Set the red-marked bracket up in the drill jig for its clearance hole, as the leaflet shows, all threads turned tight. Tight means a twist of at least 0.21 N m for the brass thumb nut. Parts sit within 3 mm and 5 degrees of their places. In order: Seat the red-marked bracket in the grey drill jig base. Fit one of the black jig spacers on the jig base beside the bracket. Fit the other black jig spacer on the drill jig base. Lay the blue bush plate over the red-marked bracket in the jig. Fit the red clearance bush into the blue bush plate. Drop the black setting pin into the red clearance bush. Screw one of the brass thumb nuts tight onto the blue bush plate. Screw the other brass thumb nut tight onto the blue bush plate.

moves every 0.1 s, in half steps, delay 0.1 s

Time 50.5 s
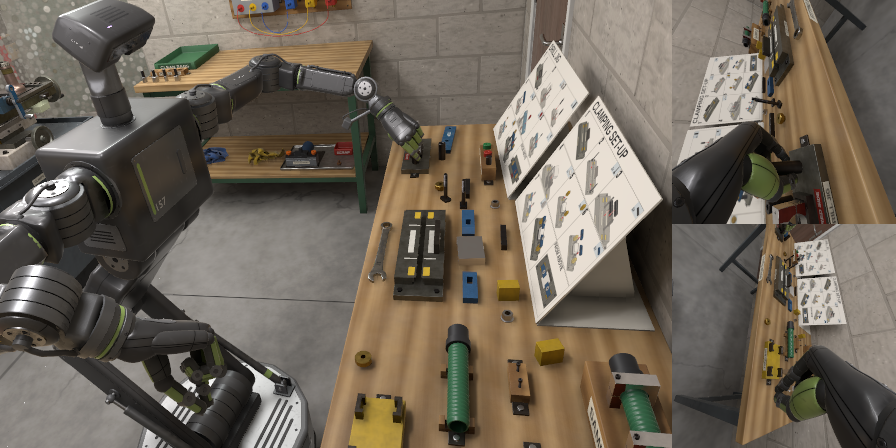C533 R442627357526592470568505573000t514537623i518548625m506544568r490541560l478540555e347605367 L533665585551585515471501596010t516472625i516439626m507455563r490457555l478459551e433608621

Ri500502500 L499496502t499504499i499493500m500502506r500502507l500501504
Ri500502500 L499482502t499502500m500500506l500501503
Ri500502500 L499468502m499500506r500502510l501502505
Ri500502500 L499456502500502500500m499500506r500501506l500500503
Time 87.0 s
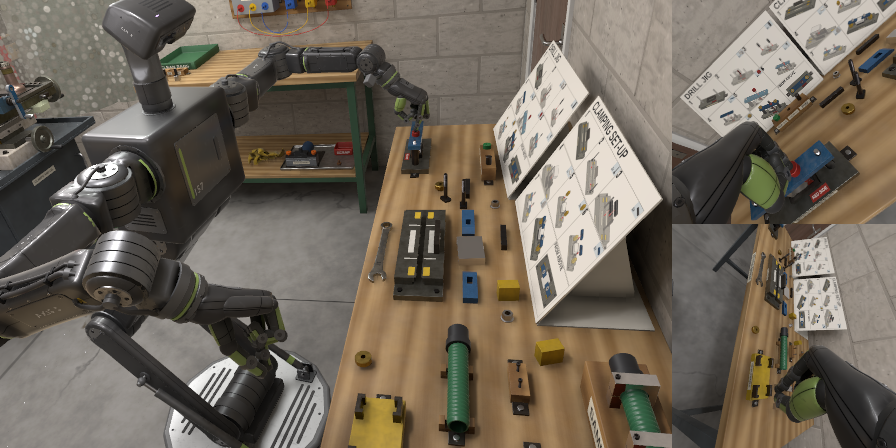C533 R459627369526592470568505573000t514537623i519548625m506544568r490541560l478540555e364605380 L535649598507600497405508529000t522456580i517453624m506456575r490460566l478461560e439605637

L498490499
hold
hold
hold
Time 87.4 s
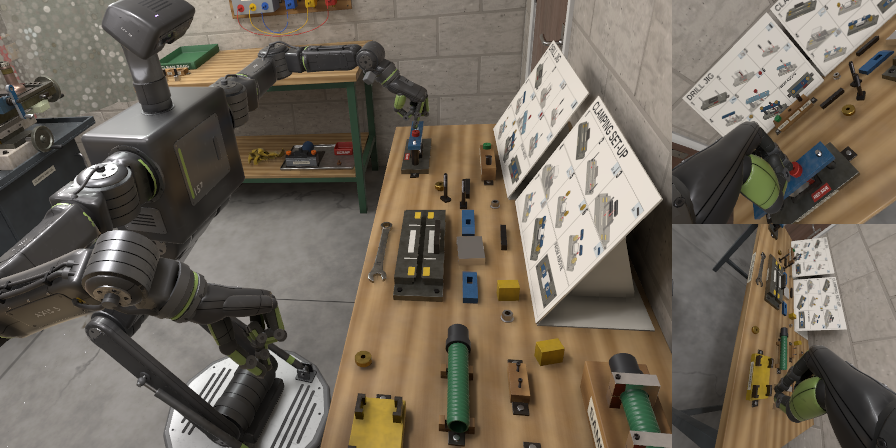C533 R459627369526592470568505573000t514537623i519548625m506544568r490541560l478540555e364605380 L535648598507600498405508529000t521456580i518454624m506456575r490460566l478461560e439605637

L498504503
L495512504501502498500
L496514502
L497514501
L498514499e502506501
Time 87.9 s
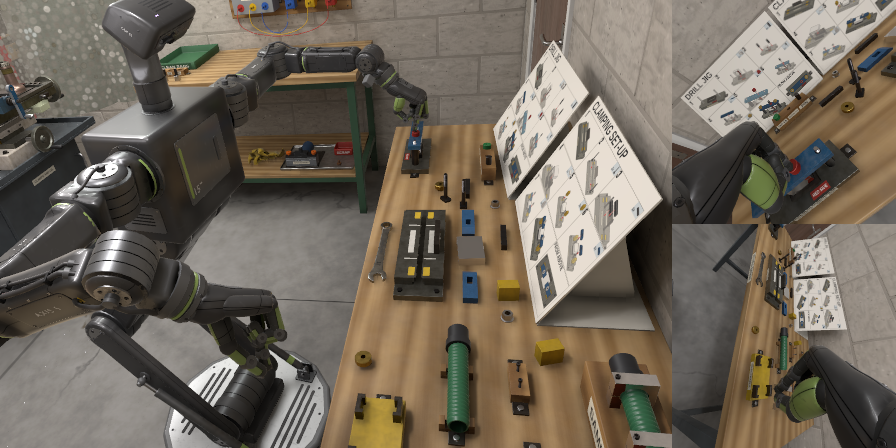C533 R459627369526592470568505573000t514537623i519548625m506544568r490541560l478540555e364605380 L535650599508600498405508530000t521456580i518454624m506456575r490460566l478461560e439605638

L497520501e502506501
L499526502e502504501
L498532503e502500501
L498532503e502500501
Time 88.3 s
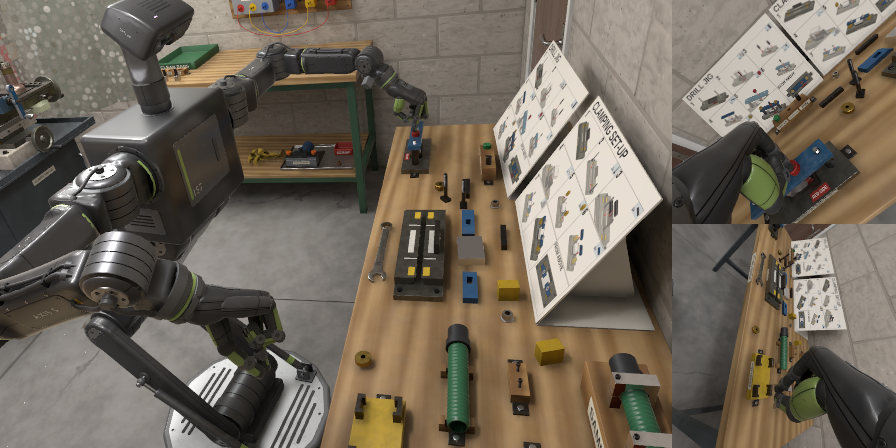C533 R458627369527592470568504573000t514537623i519548625m506544568r490541560l478540555e364606380 L535650598510599497405510530000t521457580i518456623m506456575r490460566l478461560e438606638

L498530503t500499500e500500500
L499514502e504502500
L499500502i499493502
L500490500i499495501
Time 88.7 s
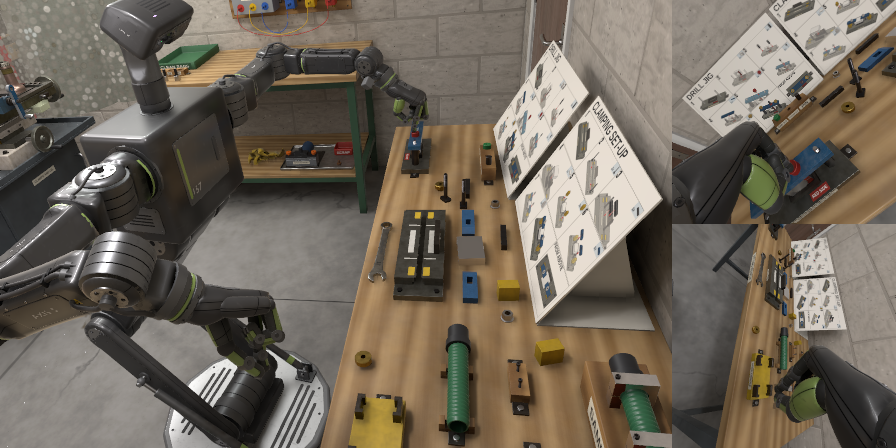C533 R458627369526592470568504573000t514537623i519548625m506544568r490541560l478540555e364605380 L535651598509600498405509530000t521456580i518455623m506456575r490460566l478461560e438606638

Rt501503499 L500484500
L498486499
L498490499i500498501
hold
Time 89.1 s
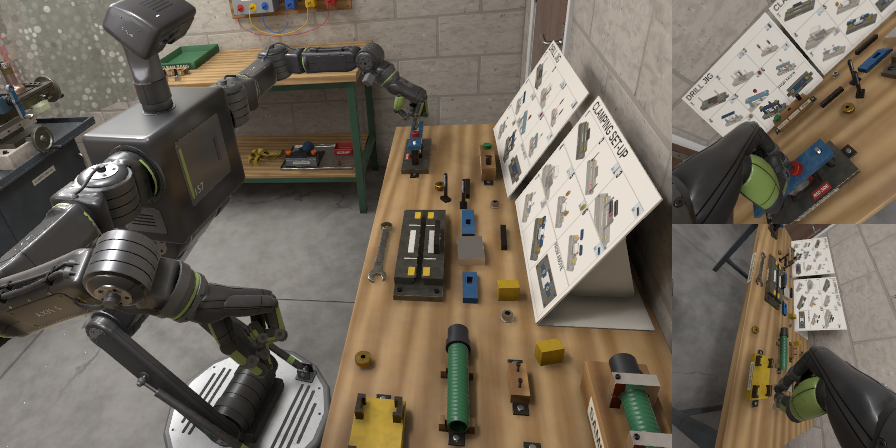C533 R459627369526592470568505573000t514537623i519548625m506544568r490541560l478540555e364605380 L535649599508600498405508530000t521456580i517454624m506456575r490460566l478461560e439606637

hold
hold
L500506500
L501514498
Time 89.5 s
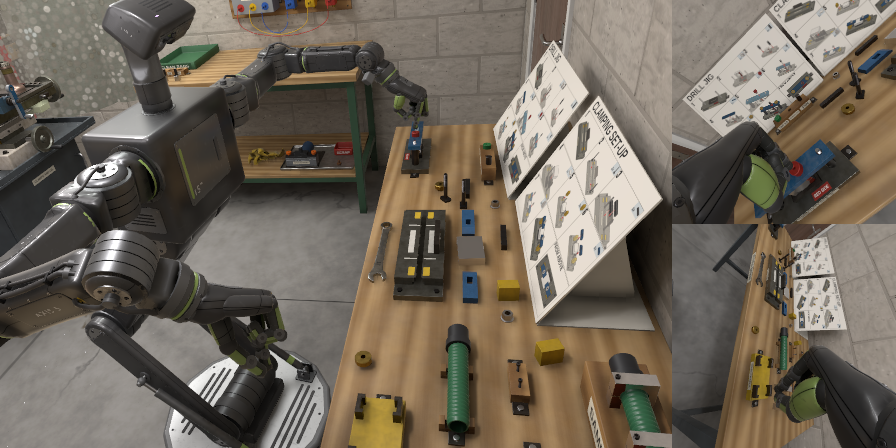C533 R459627369526592470568505573000t514537623i519548625m506544568r490541560l478540555e364605380 L535648598508600498405508530000t521456580i517452625m506456575r490460566l478461560e439606637

L501516498
L500516500
L497518501
L497524501
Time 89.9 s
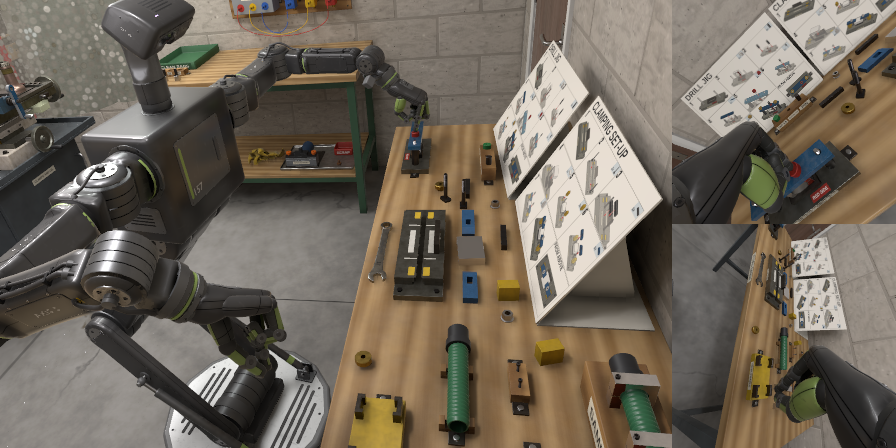C533 R458627369526592470568504573000t514537623i519548625m506544568r490541560l478540555e364605380 L535650598509600497405510530000t521456580i518453624m506456575r490460566l478461560e439606637

L497532501
L498534503i499499500
L497536505i499497501
L497532505i499497501
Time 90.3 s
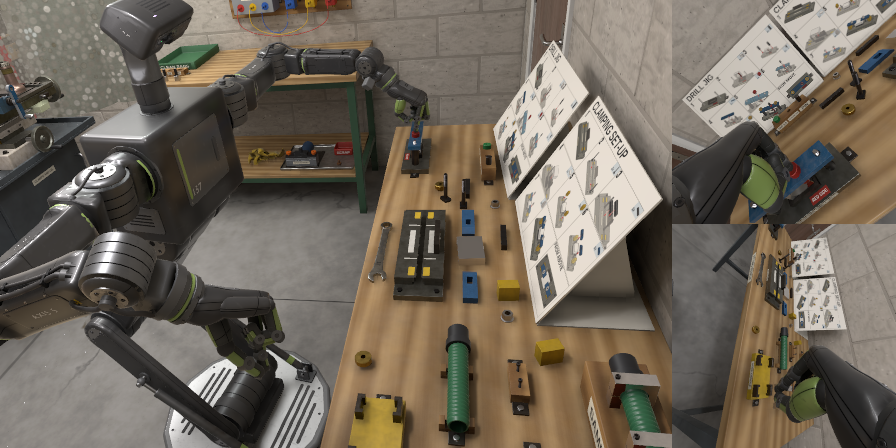C533 R458627369527592470568504573000t514537623i519548625m506544568r490541560l478540555e364605380 L535651598511599497405511530000t521456580i518454624m506456575r490460566l478461560e439606637

L497520505
L497506505i499496501
L497496505501500506500
L498490503
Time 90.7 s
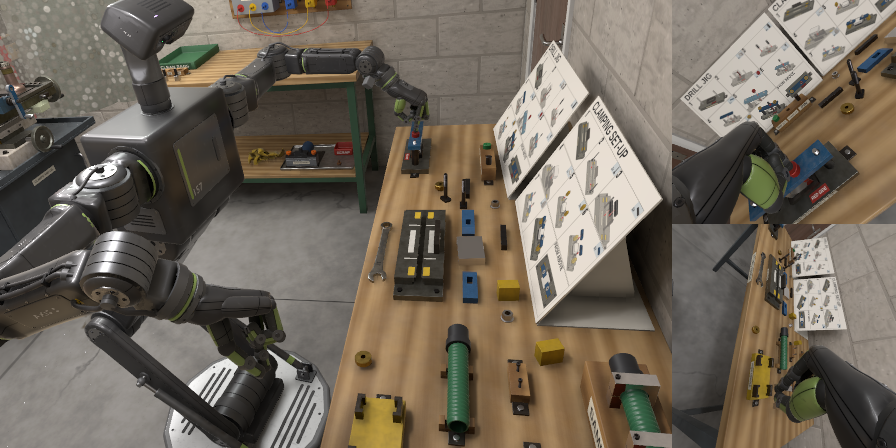C533 R458627369526592470568504573000t514537623i519548625m506544568r490541560l478540555e364605380 L535650598508600497405509530000t521456580i517452624m506456575r490460566l478461560e439606637

L499486502i499497501
Li500498501
Rt501503500 L498494499i500499500
hold
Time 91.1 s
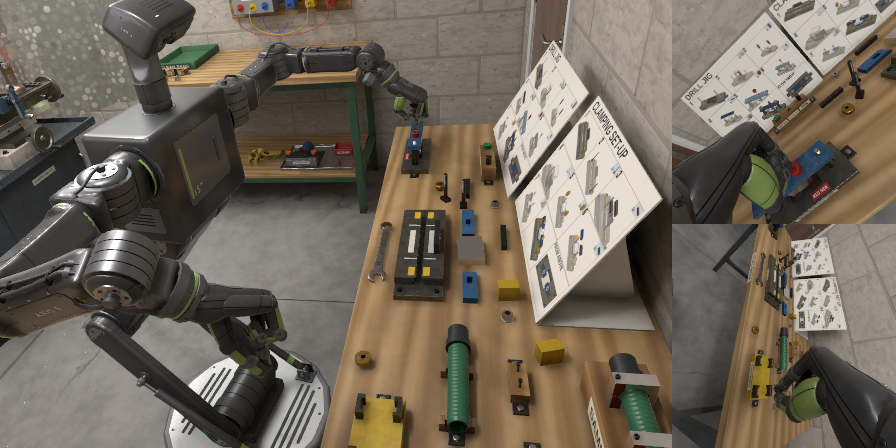C533 R459627369526592470568504573000t514537623i519549625m506544568r490541560l478540555e364605380 L535649598507600498405508530000t521456580i517452625m506456575r490460566l478461560e439606637

hold
hold
Rt501503499i500501500 L498502506
L498508511
L497512508500498500500
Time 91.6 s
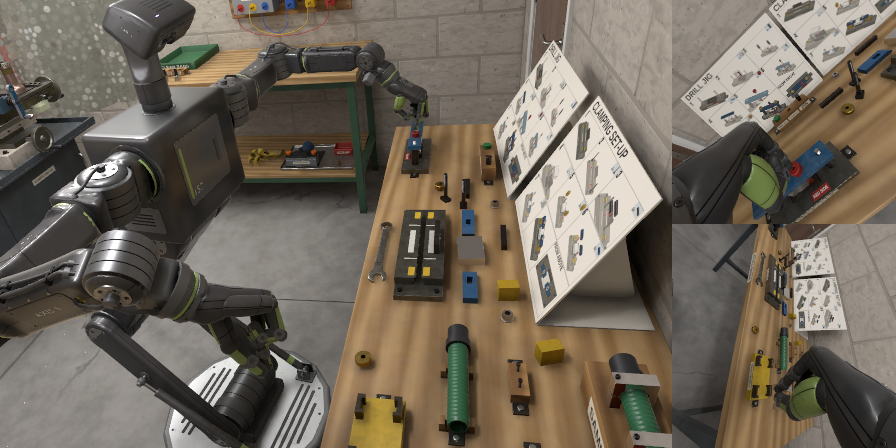C533 R459627369526592470568505573000t514538624i519549625m506544568r490541560l478540555e364605380 L535649599507600498405508530000t521456580i517452624m506456575r490460566l478461560e439606637

L498514503
L499516502i499497501
L497522501
L497528501i499497501
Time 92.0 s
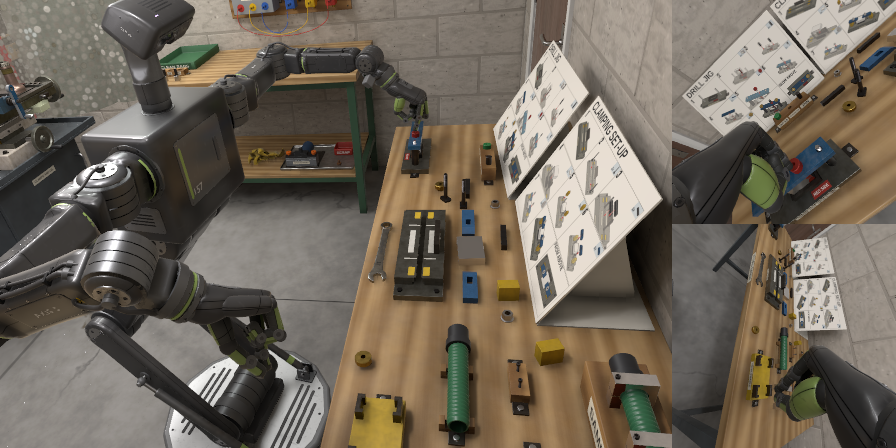C533 R458627369526592470568504573000t514538623i519548625m506544568r490541560l478540555e364605380 L535650599509600497405509529000t521456580i517453624m506456575r490460566l478461560e438606638

L498534503
L498536503
L496532502
L496518502
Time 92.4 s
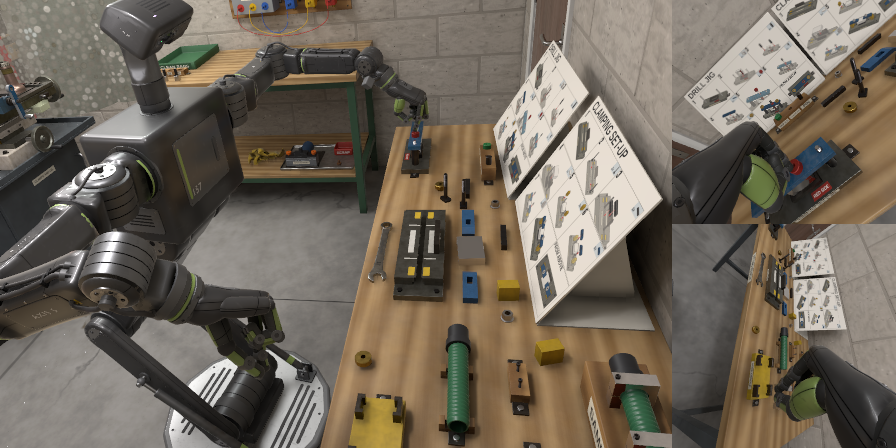C533 R458627369527592470568504573000t514538623i519548625m506544568r490541560l478540555e364605380 L535651599510599497405511529000t521456580i518455623m506456575r490460566l478461560e438606638

L498504503i499495502
L498496503i499495502
L499488502i499496501
L500488500
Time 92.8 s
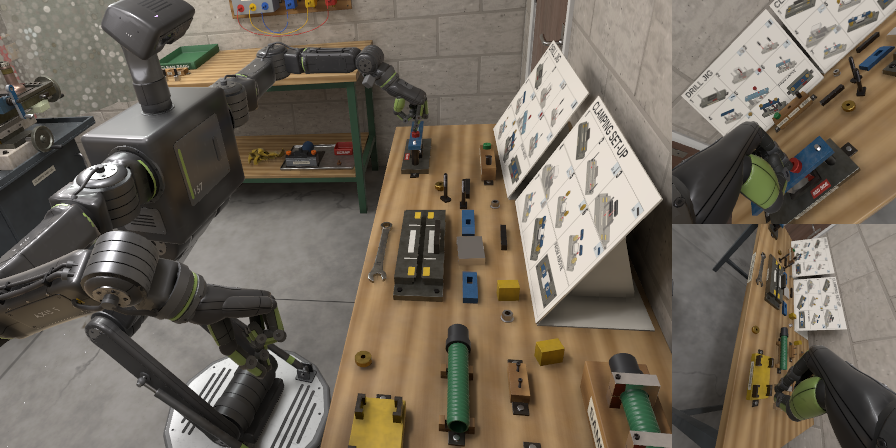C533 R459627369526592470568505573000t514538623i519548625m506544568r490541560l478540555e364605380 L534650600507600498405508529000t521456580i517450625m506456575r490460566l478461560e438606638

L498492499i500502499
L498494499i501504499
hold
Li501503499
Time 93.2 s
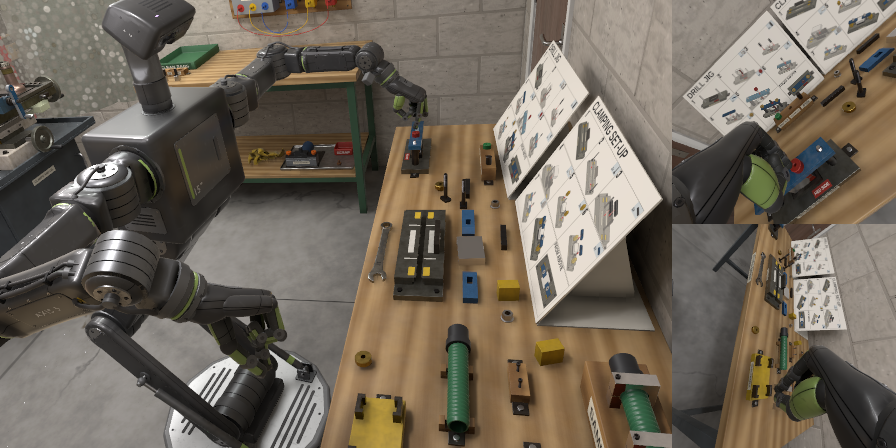C533 R459627369526592470568505573000t514538623i519548625m506544568r490541560l478540555e364605380 L534649600507600498405508529000t521456580i517451625m506456575r490460566l478461560e438606638

Li499500500
L500496500i500499500
L502480497501504498500i500498501
L507466493504510498500i500500501
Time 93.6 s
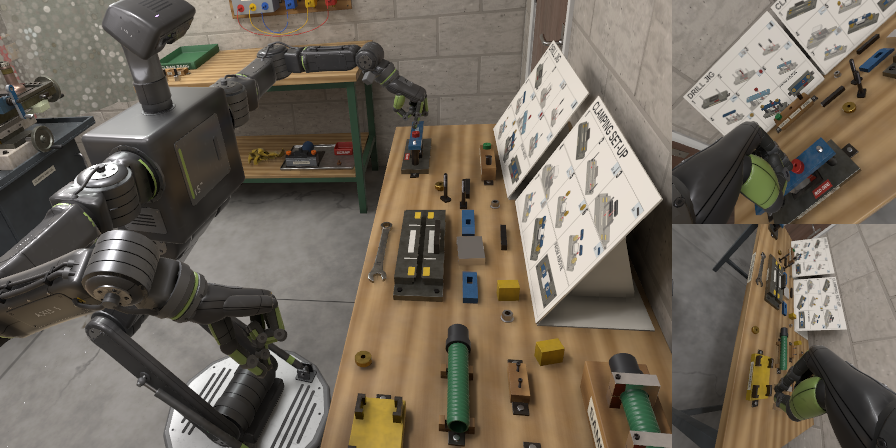C533 R459627369526592470568505573000t514538623i519548625m506544568r490541560l478540555e364605380 L535648600507600498405508530000t521456580i518453624m506456575r490460566l478461560e438605638

L515470484511520497500
L522484476515528498500
L525494471517532496500i500501500
Ri500502500 L524498473515532495500i500502500
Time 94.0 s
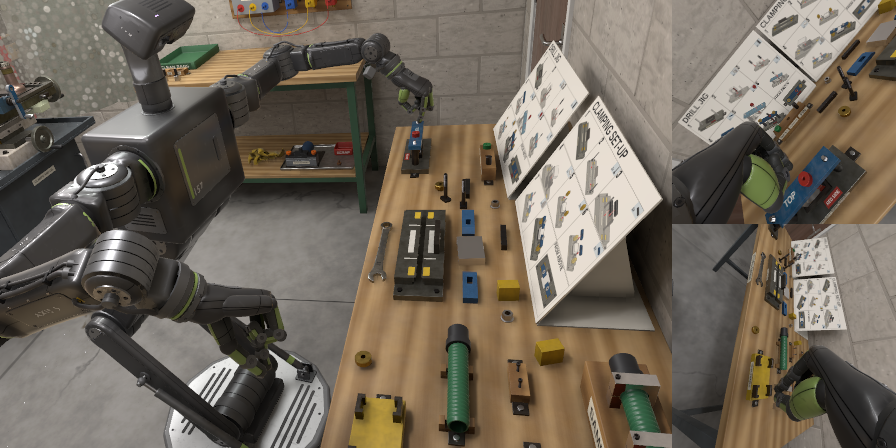C533 R459627369526592470568505573000t514538623i519548625m506544568r490541560l478540555e364605380 L539643595510599506413506549000t521456580i517453624m506456575r490460566l478461560e446606635

L518498478512526496500i500501500
L511498486508518495500i500499500
Rt500502499 L506498494504510498500
hold
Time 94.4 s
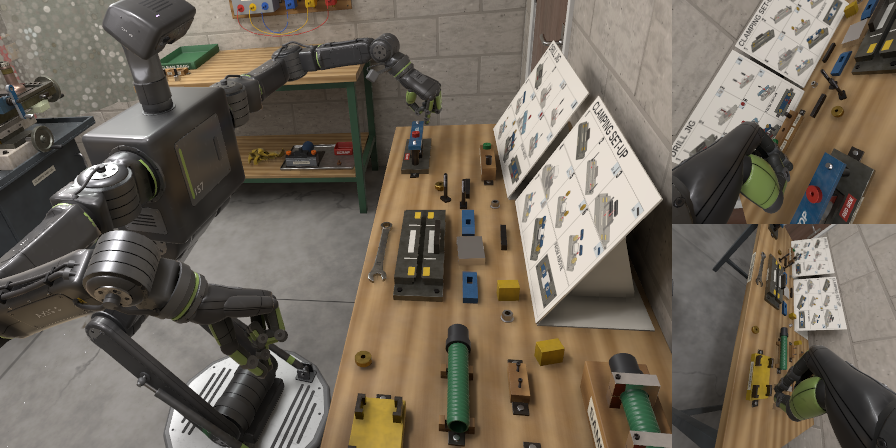C533 R459627369526592470568505573000t514538623i519548625m506544568r490541560l478540555e364605380 L543643592514598511421504561000t521456580i518454624m506456575r490460566l478461560e450606633

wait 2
Rt501503499 Lt500499502i499495501
Lt499501515i499484504m499499511
Lt497517537i500461505m499490531
Lt494545541i505448501m499461546
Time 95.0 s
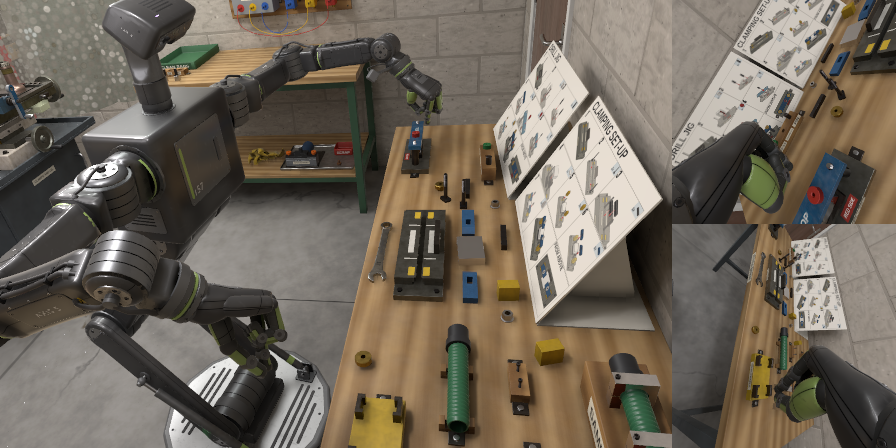C533 R459627369526592470568505573000t514537623i519548625m506544568r490541560l478540555e364605380 L543643592514598511421504561000t521456590i517447626m505457582r490460566l478461560e450606633

Lt495551526i505460498m501441537l501500500
Lt497538507i505477496m501449518
Lt500518498i503489497m501476502
Lt500507498m501491499
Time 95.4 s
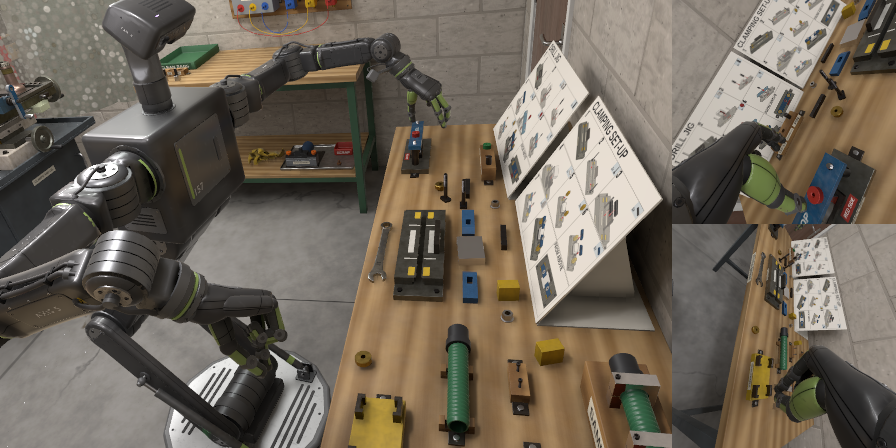C533 R459627369526592470568505573000t514537623i519548625m506544568r490541560l478540555e364605380 L543643592514598511421504561094t515507624i522398626m506398626r490460566l478461560e450606633

hold
hold
Lm500499500
hold
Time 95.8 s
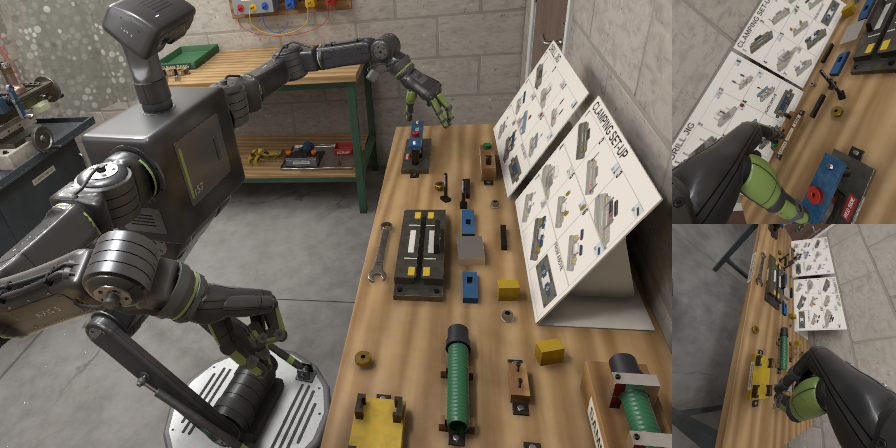C533 R459627369526592470568505573000t514537623i519548625m506544568r490541560l478540555e364605380 L543643592514598511421504561096t515512623i524394624m507394625r490460566l479461560e450606633

L504500493501500498500t500485501i500509501m500510500
L517504480505504496500t500483502i500512501m500512500
L533508462508506495500t500485501i500513500m500512500
Re502500501 L551514442511510493500t500487500i500511500m500512500e557498465
L563516431514512490500t500488500i500512500m500512500e568496455
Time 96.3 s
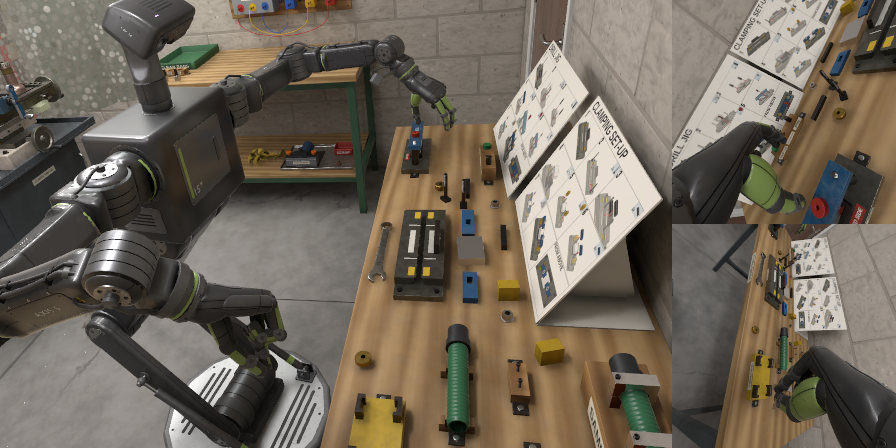C533 R459627369526592470568505573000t514537623i519548625m506544568r490541560l478540555e364605380 L548645586517598514423504564073t515495625i523408625m507407625r490460566l479461560e459606629

L565516427515512488500t500487500i500512500m500512500
L564520429515512488500t500489500i500512500m500512500
L563520431514512490500t500491500i500512500m500512500
L558520437514512490500t500492500i500512500m500512500
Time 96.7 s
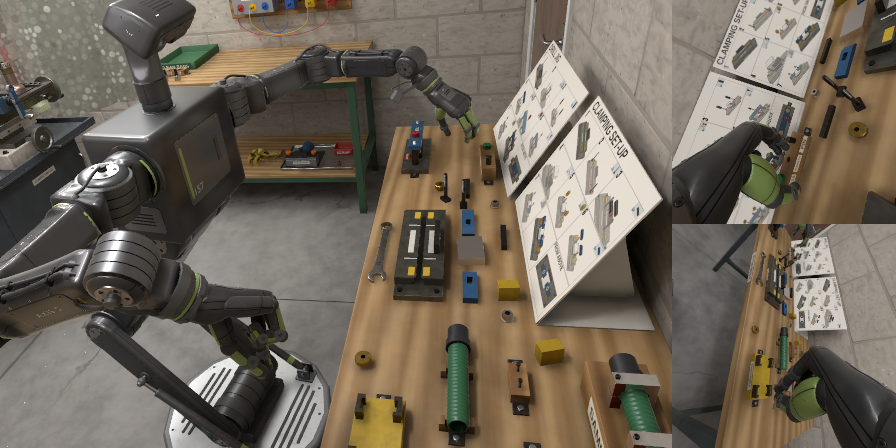C533 R459627369526592470568505573000t514537623i519548625m506544568r490541560l478540555e364605380 L562648573525594522429502570046t515482625i523422625m507420625r490460566l479461560e470607620

L549520448511510490500t500497499i500502499m500502499l500500499
L536520466505506492500t500500499i500502500m500502500
L521516485503502495500t500496499i500503499m500503499
L510510499t501485497i499510499m499510498r500499498l501499498
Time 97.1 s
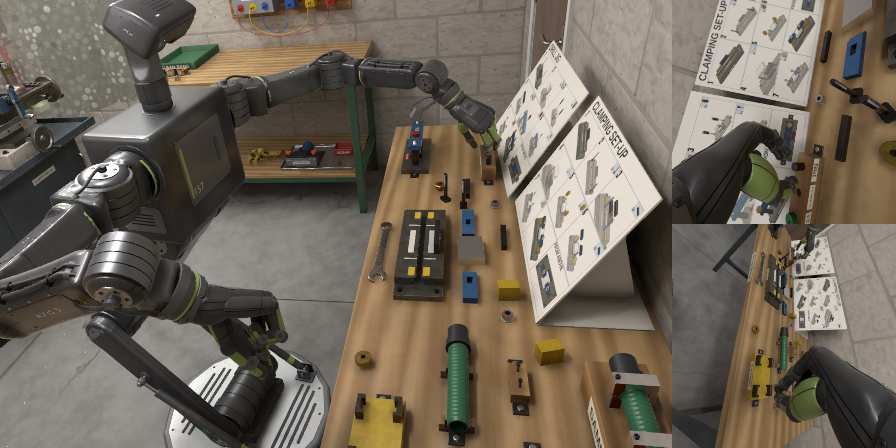C533 R459627369526592470568505573000t514537623i519548625m506544568r490541560l478540555e364605380 L574654561532591528434500575031t515476624i524430625m507429625r490460566l478461559e481609608

L503504502t500501500i500501500m500502500r500499500l501500500
Lt500499500i500501500m500501500
Lt499506502i501497501m500498502r500500501
Lm500499501l500500501
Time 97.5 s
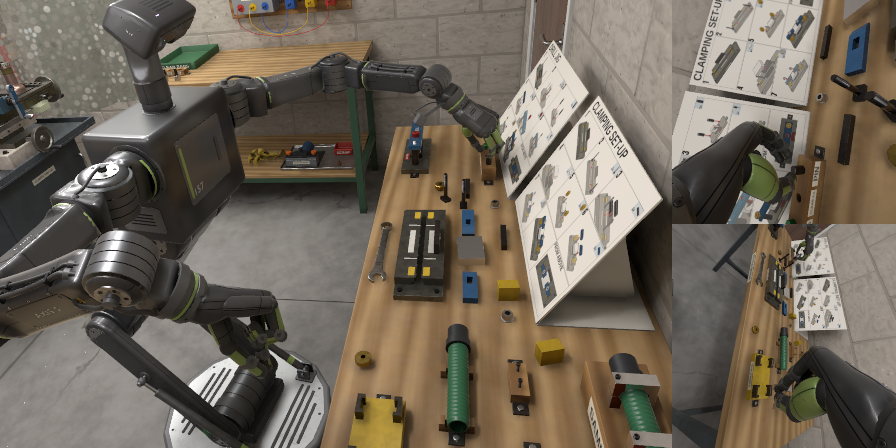C533 R459627369526592470568505573000t514537623i519548625m506544568r490541560l478540555e364605380 L575655561533590528434500575023t515472624i524434625m506433625r490459566l479461559e481609607

R499498502
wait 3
L498498503
hold
hold
L503512507500502500500e501500498
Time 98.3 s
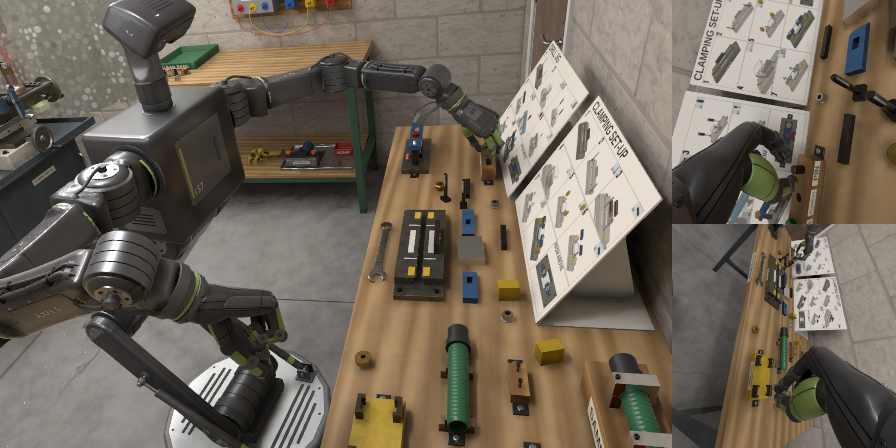C533 R459627369526592470568505573000t514537623i519548625m506544568r490541560l478540555e364605380 L575655561533590528434500575025t515473624i524433625m506433625r490460566l479461560e481609608

L508524510t500494500i500505500m500505500e503504495
L510526511e499508497
L508524510t500495500i500506500m500505500e499508497
L503512507t500495500i500506500m500506500
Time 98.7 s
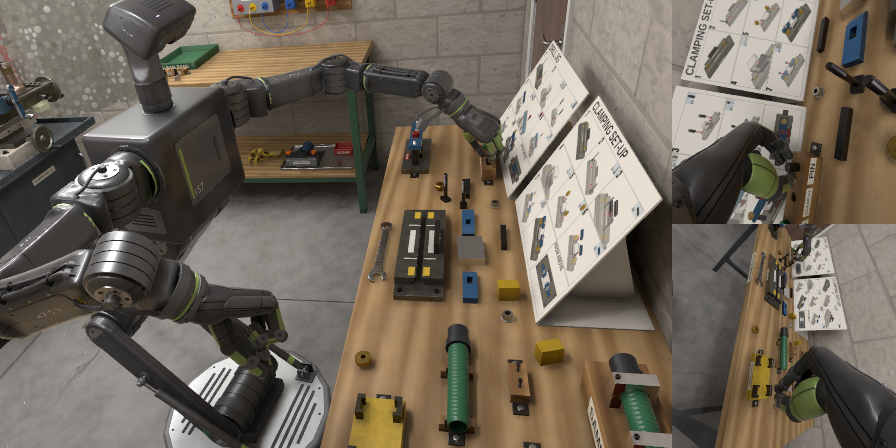C533 R459627369526592470568505573000t514537623i519548625m506544568r490541560l478540555e364606380 L577660563533590528435500576016t515468625i524438626m506437626r490460566l479461560e482610607

L499502502t500495500i500506500m500505500
Lt500495500i500506500m500506500
Lt500497499i499502499m500502499
L499500502t501492497i498504498m500504497r500500499l500500498
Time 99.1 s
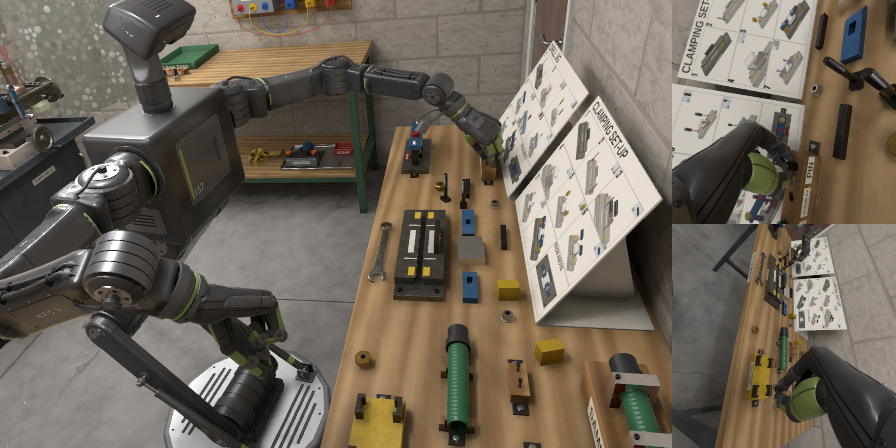C533 R459627369526592470568504573000t514537623i519548625m506544568r490541560l478540555e364606380 L577661563533590528435500576009t515466625i525443626m506442626r490460566l479461560e482611607

Lt502486495i498506497m500506496r500500497l501500497
Lt502485495
Lr500500497l501499497
Lr500500497
Ll500500498
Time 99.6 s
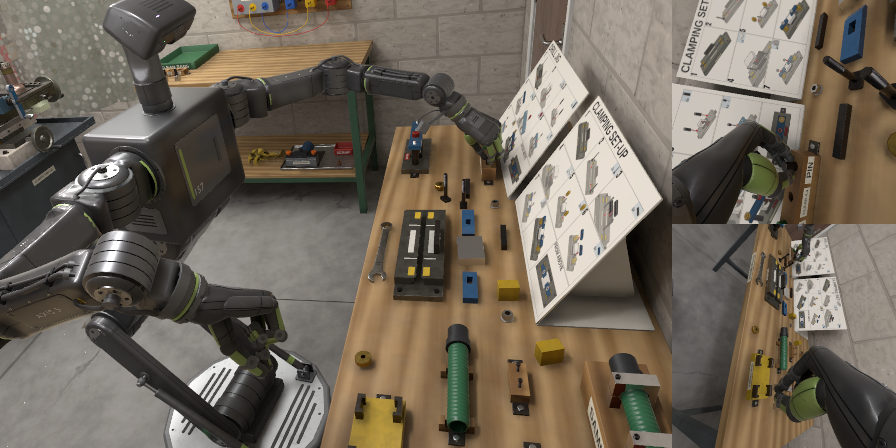C533 R459627369526592470568505573000t514537623i519548625m506544568r490541560l478540555e364606380 L577661563533590528435500576007t515465624i524443625m507442625r490460562l479460556e482611607

L499494502r500500497l500500498
L499476502
L499456502r500499497l500499498
L496442502
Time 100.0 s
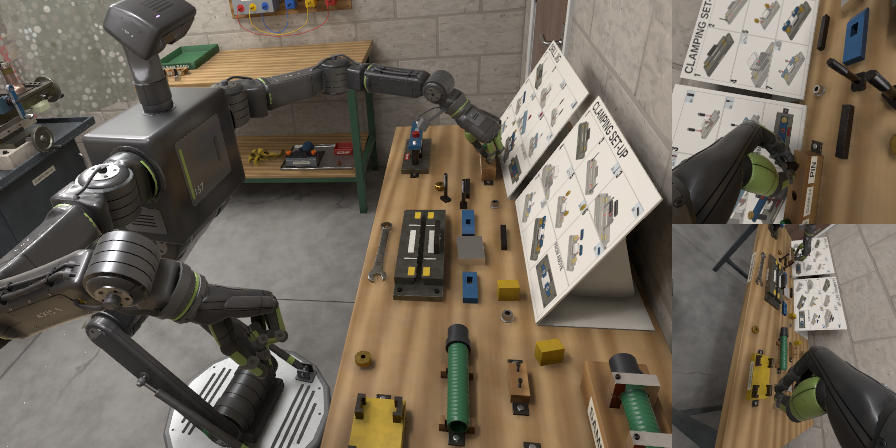C533 R459627369526592470568505573000t514537623i519548625m506544568r490541560l478540555e364606380 L577657563533590528435500576007t515464624i524443625m507442625r490460559l479460553e482610607

L491434506
L467434526500502500500r500499498l500499498
L442440546
L426452562501502498500
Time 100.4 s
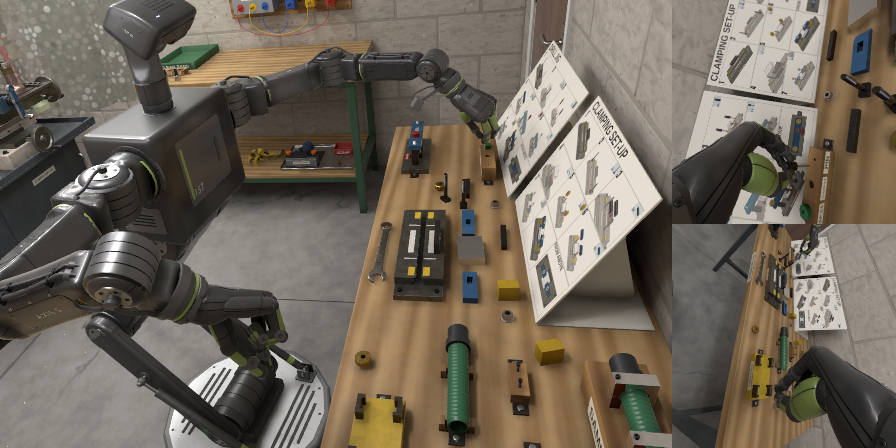C533 R459627369526592470568504573000t514538623i519548625m506544568r490541560l478540555e364606380 L573645567533590528435500576007t515464624i524443625m507442625r490458557l478459551e479606610

L416466570500504500500r499499499
Ri500501500 L413472571500504500500
L415474567502504501500
Ri499501500 L415472567
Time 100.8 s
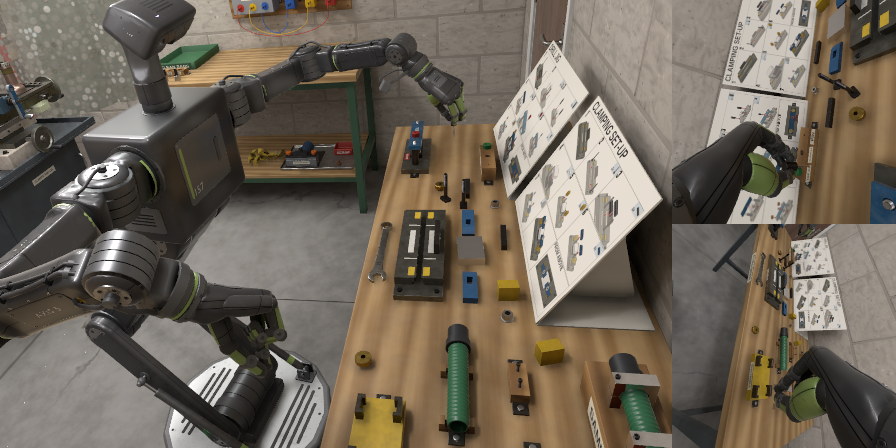C533 R459627369526592470568504573000t514537623i519548625m506544568r490541560l478540555e364606380 L555638581535590527437501578007t515464624i524443625m507442625r490458556l478458551e464605625

L415474567501502503500
Rt501504499 L421486561500504500500
L435502551
L458514533
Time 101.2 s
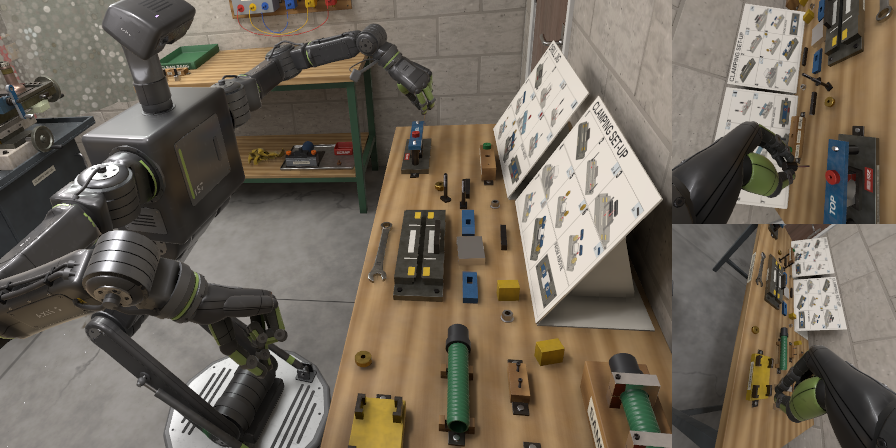C533 R459627369526592470568504573000t514537623i518548625m506544568r490541560l478540555e364606380 L538634594536589527439500579007t515464624i524443625m507442625r490458556l478458551e445606635

Rt501503499 L484516511501500503500
Ri500502500 L496512502
L502506501
L500502500
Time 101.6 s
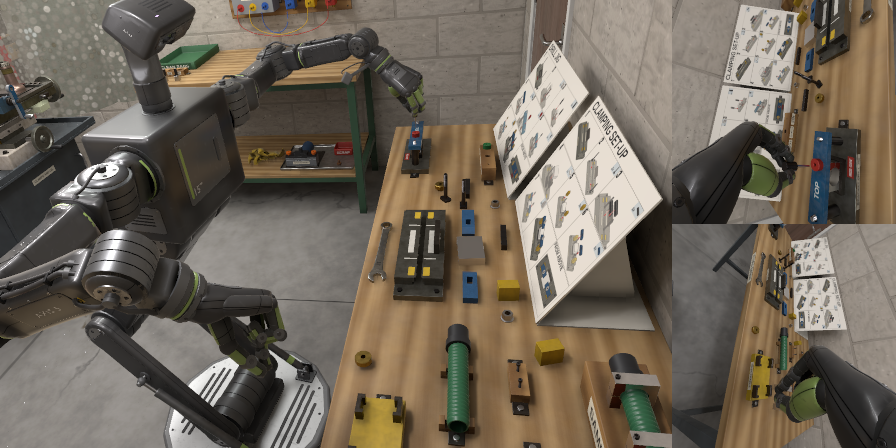C533 R459627369526592470568505573000t514537623i518548625m506544568r490541560l478540555e364606380 L534637597535590528439499579007t515464624i524443625m507442625r490458556l478458551e439606638

Ri500502500
Ri500502500
Ri500502500
Ri500502500
Ri500502500
Ri500502500 L501498498
Ri500502500
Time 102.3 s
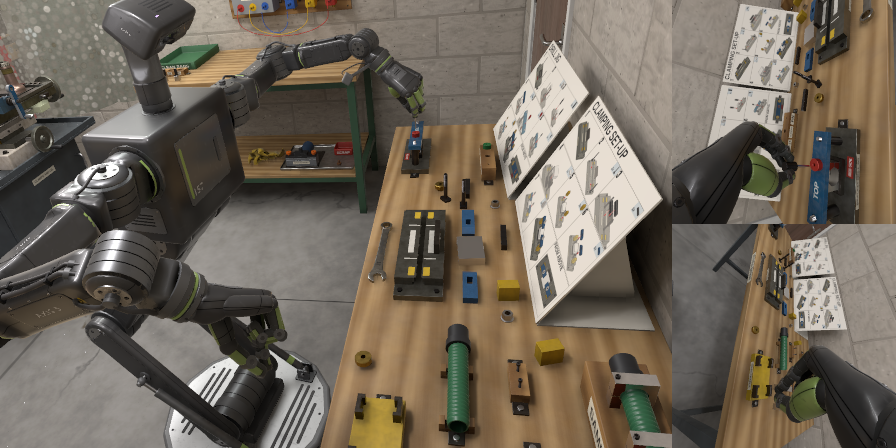C533 R459627369526592470568505573000t514537623i518548625m506544568r490541560l478540555e364606380 L534637597535590528439499579007t515464624i524443625m507442625r490458556l478458551e439606637

Ri500502500 L500500500
Ri500502500
hold
hold
L499500502495500504500
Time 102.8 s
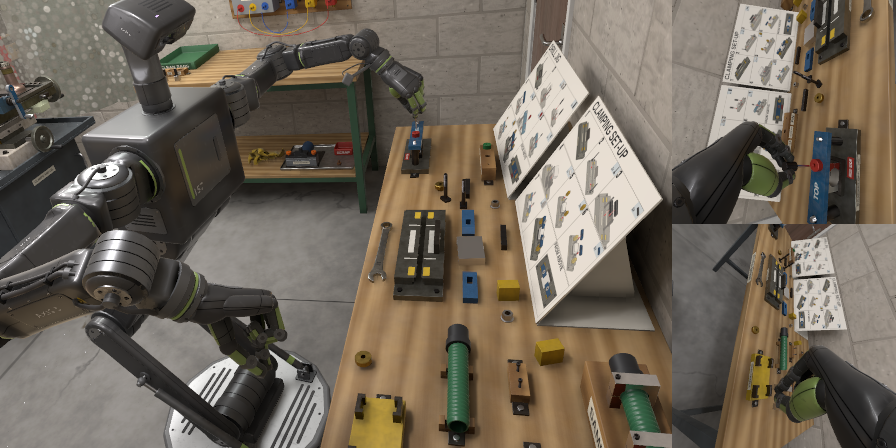C533 R459627369526592470568505573000t514537623i518548625m506544568r490541560l478540555e364606380 L534637597535590528439499579007t515464624i524443625m507442625r490458556l478458551e439606637

L501504503491500506500
L501508503494500506500
L501512503
L500516500
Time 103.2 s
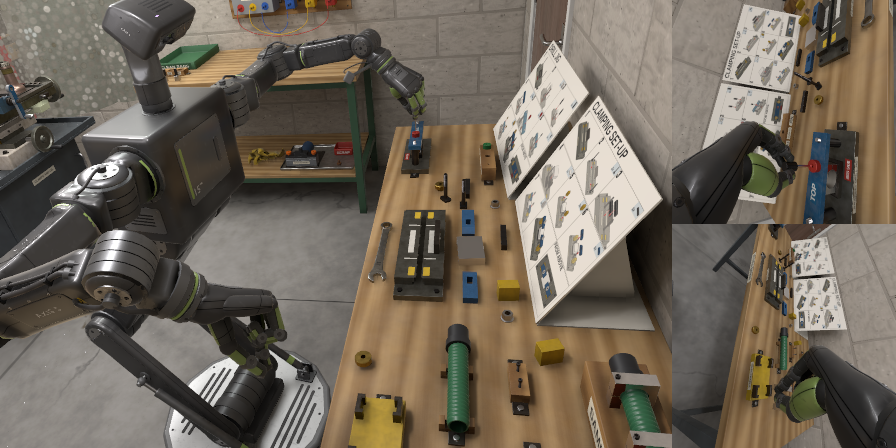C533 R459627369526592470568505573000t514537623i518548625m506544568r490541560l478540555e364606380 L534639597532592524439500579007t515464624i524443625m507442625r490458556l478458551e439606637

L500520500
L497528501
L497536501
L500530500
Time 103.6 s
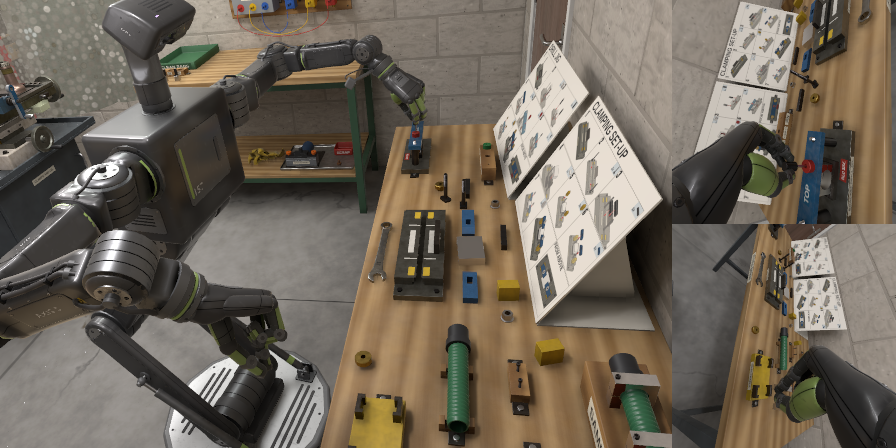C533 R459627369526592470568505573000t514537623i518548625m506544568r490541560l478540555e364606380 L534643598531592524439500579007t515464624i524443625m507442625r490458556l478458551e439606637

L500516500
Ri500503500 L500506500
L500502500
hold
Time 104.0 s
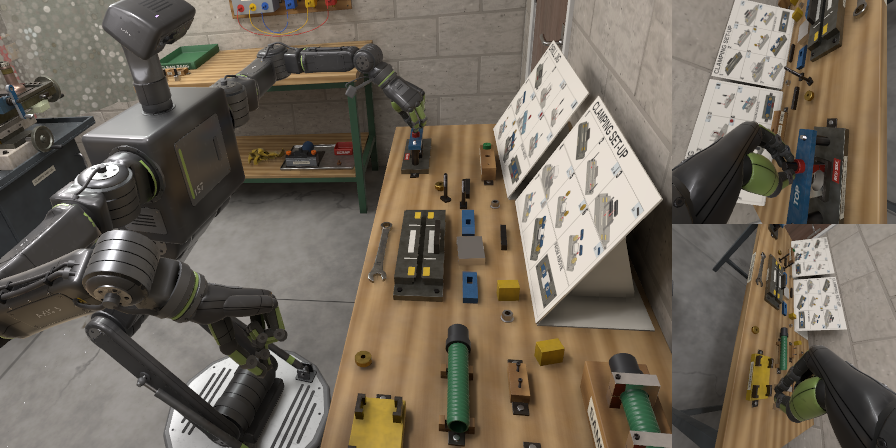C533 R459627369526592470568505573000t514537623i518548625m506544568r490541560l478540555e364606380 L534648598531592524439500579007t515464624i524443625m507442625r490458556l478458551e438606638

Ri500502500
Ri500502500
hold
Lt501490496i499505498m499505498
Lt500497499i500502499m500502499
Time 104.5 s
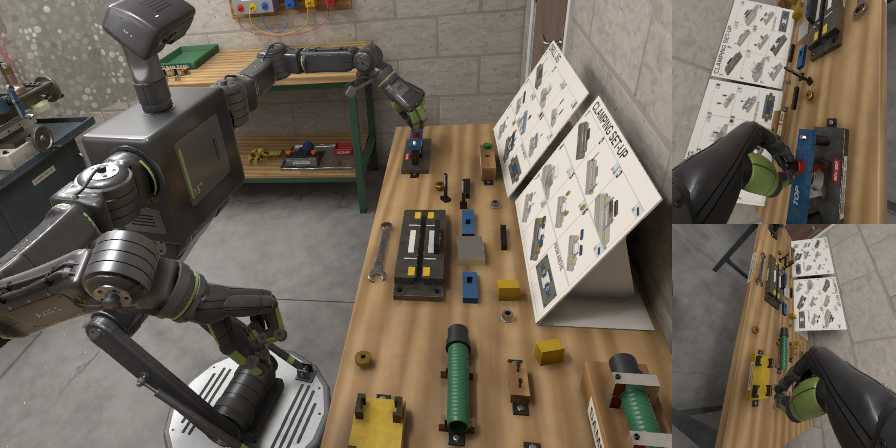C533 R459627369526592470568505573000t514537623i519548625m506544568r490541560l478540555e364606380 L534648598532592524439500579007t515464624i524442625m507442625r490458556l478458551e438606638

Lt500501500i500499500m500499500
Lt500503500i500497500m500497500
Lt500505500i500495500m500495500
L498496499t500506500i500493500m500494500r500500503l500501504
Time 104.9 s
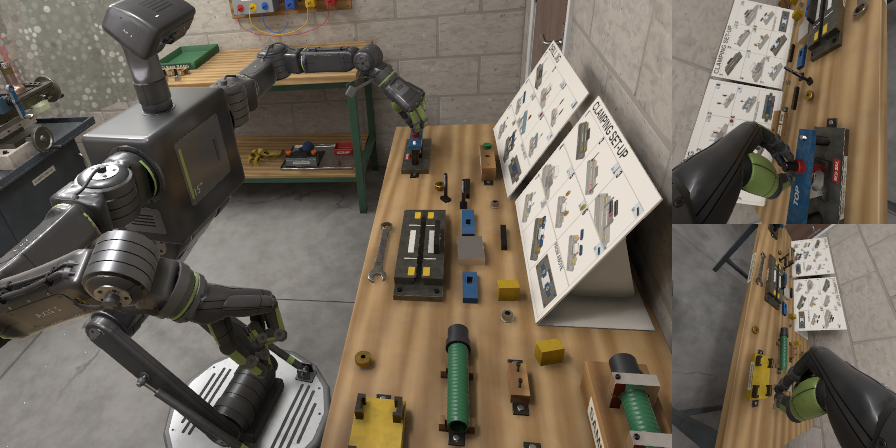C533 R459627369526592470568505573000t514537623i519548625m506544568r490541560l478540555e364606380 L534648598532592524439500579012t515467624i524440625m506439625r490458556l478458551e438606638

L498492499t500504500i500495500m500496500r500501503l500501503
L498478499497502498500t500501500i500498500m500499500r500502507l501502505
L497466493493504496500t500505500i500495500m500495500r500501504l500500503
Re500498500 L487468464489508495500t500509500i500491500m500491500r500500504l500500503e494508501
